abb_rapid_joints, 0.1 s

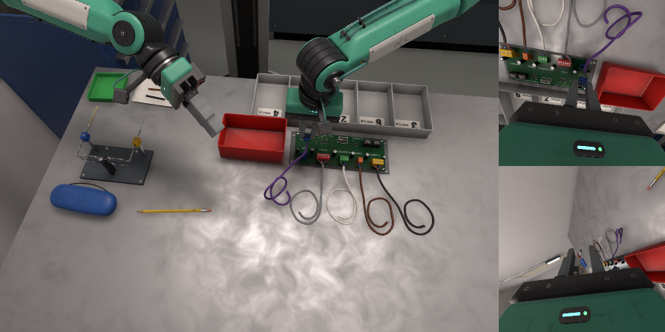R joints 105 39 -104 108 -121 30 -38, 675 -27 243, 61 62 -49, -39 -30 -87, 28. L joints 100 38 -105 102 95 -80 56, 584 164 92, 0 0 -100, -12 -99 0, 14. Torso joints 606. Camera 1028 59 744, -48 -4 -88, -1 100 -4
T_ROB_R: MoveAbsJ [104.8,39.0,-103.8,108.4,-121.3,29.8,-38.2], vmax, fine, tool0;
T_ROB_R: g_MoveTo 27.9;
T_ROB_L: MoveAbsJ [99.6,37.9,-104.6,102.1,95.3,-79.6,55.8], vmax, fine, tool0;
T_ROB_L: g_MoveTo 14.4;
Set_torso [606.0];

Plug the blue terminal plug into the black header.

T_ROB_L: MoveAbsJ [98.6,39.6,-105.2,106.4,93.4,-78.5,58.5], vmax, fine, tool0;
T_ROB_L: g_MoveTo 0.0;
